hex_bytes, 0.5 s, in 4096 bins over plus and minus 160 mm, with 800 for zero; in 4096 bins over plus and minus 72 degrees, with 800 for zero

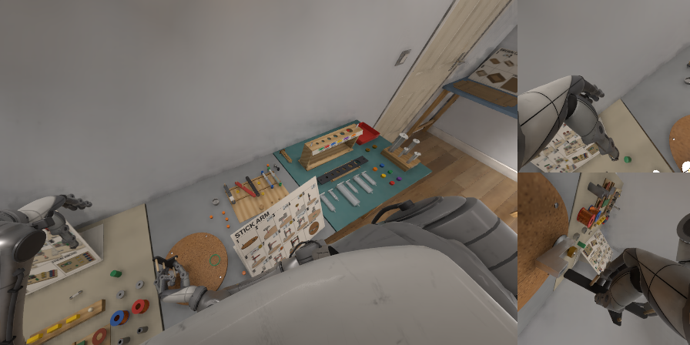R -318 703 113, -51 10 85, -86 -2 -52, 15, tips 16 33 134, 25 63 135, 7 64 135, -12 46 60. L -507 476 189, 0 100 0, 40 0 -91, 104, tips 9 10 133, 25 -112 135, 6 -113 135, -11 -113 131. Base. Head -24 52. Camera 851, 0 79 61, 100 0 0

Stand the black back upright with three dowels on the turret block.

8407F2807800800800FFF800800800800800800800800800800800800800800800800800800000800800800800800800800800800800800800800800800800800
